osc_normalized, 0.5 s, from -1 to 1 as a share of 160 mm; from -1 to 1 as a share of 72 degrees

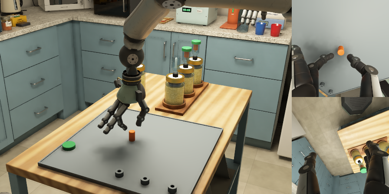R 492 -322 333, 0 0 -100, 0 100 0, 126, tips 0 -75 145, 23 74 147, 0 74 147, -23 74 147. L 560 367 73, 0 1 -100, -28 -96 -1, 34, tips 0 27 145, 23 -101 131, 0 -25 147, -23 -103 129. Base. Camera -146 1094 615, 61 -68 -40, -74 -67 1

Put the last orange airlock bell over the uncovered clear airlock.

[0.000, 0.000, 0.000, 0.000, 0.000, 0.000, -1.00, 0.000, 0.000, 0.000, 0.000, 0.000, 0.000, 0.000, 0.000, 0.000, 0.000, 0.000, 0.000, -0.010, -0.001, -0.031, -0.004, 0.006, 0.000, 0.45, 0.000, 0.000, 0.000, 0.000, 0.000, 0.000, 0.000, 0.000, 0.000, 0.000, 0.000, 0.000, 0.000, 0.000, 0.000]
